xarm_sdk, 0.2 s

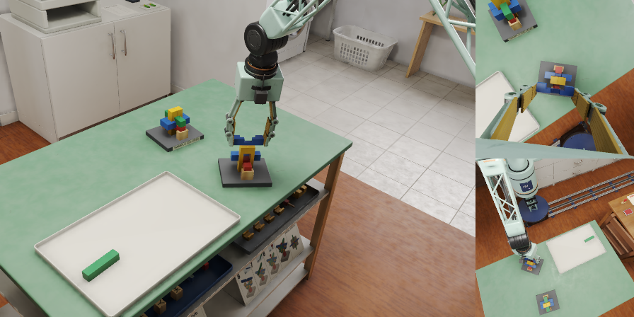R 891 -202 165, 10 -8 -99, -66 -75 -1, 95. Camera 215 751 890, 49 -66 -57, -76 -64 9
arm.set_servo_cartesian([891.4, -201.8, 164.5, -179.6, -7.6, -41.6])
arm.set_gripper_position(459)

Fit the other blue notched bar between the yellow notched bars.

arm.set_servo_cartesian([893.2, -210.8, 153.8, -179.9, -8.2, -41.8])
arm.set_gripper_position(417)
